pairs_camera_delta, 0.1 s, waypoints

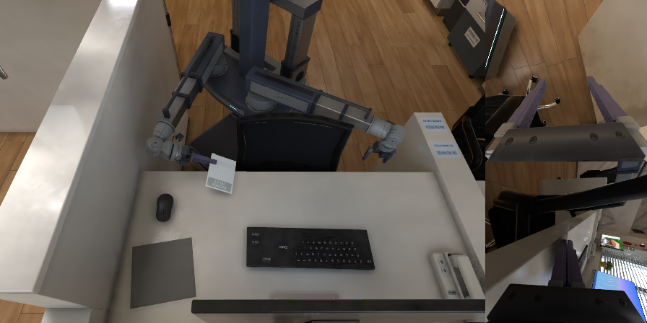R -119 3 1156, 91 24 34, 41 -45 -79, 0. L 621 -10 1340, 7 41 91, 98 14 -13, 80. Camera 1782, 1 -54 -84

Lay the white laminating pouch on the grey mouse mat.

R: position x=+0 y=-12 z=-18 rotation rx=+0.0 ry=+0.1 rz=+0.0 | L: position x=+1 y=-12 z=-19
